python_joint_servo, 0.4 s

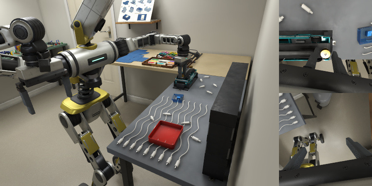R joints 3 113 24 119 -56 100 -143, 296 -338 258, 0 0 -100, 0 -100 0, 110. L joints 110 90 -106 110 -88 94 -166, 347 440 94, 0 0 -100, -10 -99 0, 36. Torso joints 344. Base. Camera 825 -531 510, -59 68 -45, 78 63 -7
right.servo_j([0.058, 1.978, 0.421, 2.078, -0.974, 1.753, -2.500])
right.gripper.move(0.110)
left.servo_j([1.927, 1.569, -1.845, 1.914, -1.539, 1.646, -2.900])
left.gripper.move(0.036)
torso.move(0.344)
base.move(0.000, 0.000, 0.000)

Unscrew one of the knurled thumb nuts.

left.servo_j([1.923, 1.569, -1.847, 1.914, -1.540, 1.640, -2.900])
left.gripper.move(0.000)
